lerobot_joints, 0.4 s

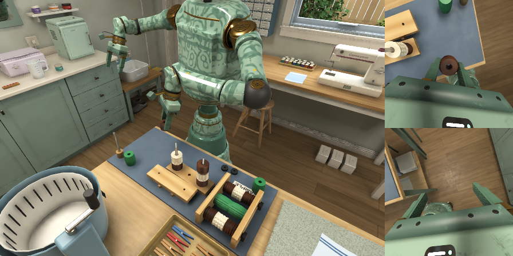R joints 56 65 -49 131 96 -105 -100, 434 -270 220, 43 8 -90, 19 -98 0, 110. L joints 66 54 -75 126 91 -101 -94, 413 208 132, 26 -6 -96, -25 -97 -1, 40. Torso joints 417. Base. Camera 728 828 650, -46 -64 -62, -81 59 0
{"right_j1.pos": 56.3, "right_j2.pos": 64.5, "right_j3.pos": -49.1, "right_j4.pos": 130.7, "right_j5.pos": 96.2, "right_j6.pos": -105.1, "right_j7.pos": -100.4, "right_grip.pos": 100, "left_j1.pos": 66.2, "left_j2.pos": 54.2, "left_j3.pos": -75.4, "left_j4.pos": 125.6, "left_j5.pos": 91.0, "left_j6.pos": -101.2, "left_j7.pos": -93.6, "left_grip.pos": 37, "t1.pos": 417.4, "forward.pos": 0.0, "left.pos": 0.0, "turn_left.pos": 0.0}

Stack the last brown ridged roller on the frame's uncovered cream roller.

{"right_j1.pos": 56.3, "right_j2.pos": 64.5, "right_j3.pos": -49.1, "right_j4.pos": 130.7, "right_j5.pos": 96.2, "right_j6.pos": -105.2, "right_j7.pos": -100.4, "right_grip.pos": 100, "left_j1.pos": 67.9, "left_j2.pos": 69.5, "left_j3.pos": -69.3, "left_j4.pos": 125.3, "left_j5.pos": 100.1, "left_j6.pos": -97.0, "left_j7.pos": -110.2, "left_grip.pos": 1, "t1.pos": 417.4, "forward.pos": -0.1, "left.pos": 0.1, "turn_left.pos": 0.0}
